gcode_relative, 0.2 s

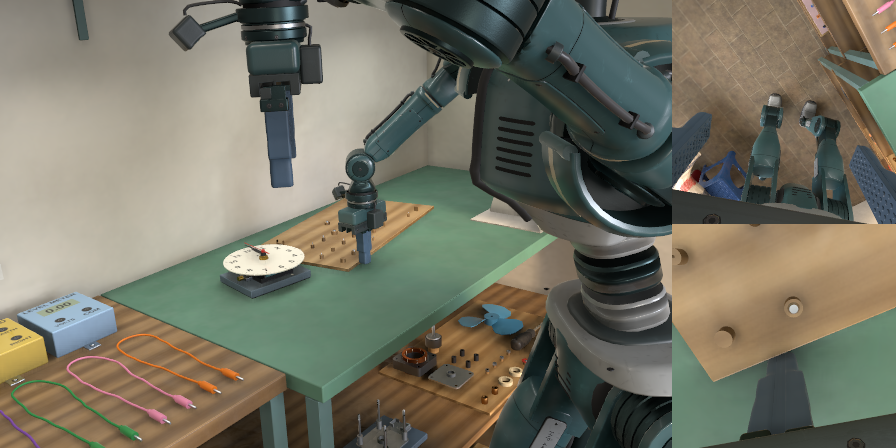R 274 -571 16, 0 0 -100, -68 -73 0, 0. L 392 141 410, 0 0 -100, 0 -100 0, 110. Base. Camera 352 837 571, -1 -95 -32, -100 3 -5

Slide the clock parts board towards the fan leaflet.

T1 G91 G1 X9.4 Y-7.8 Z0.0 A0.0 B0.0 C0.0 S2.1
